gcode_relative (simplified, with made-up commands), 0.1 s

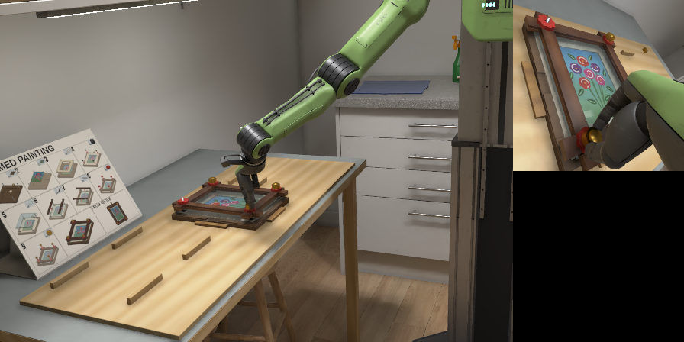R 355 -583 81, -6 6 -100, -74 -67 0, 8, tips 14 31 124, 16 63 125, 6 45 63, -10 43 56. Base. Camera 1692 152 648, -84 -45 -30, -45 89 -7

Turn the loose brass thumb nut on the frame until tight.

G91 G1 X0.0 Y0.0 Z0.0 A-0.1 B-0.1 C-0.1 S0.0
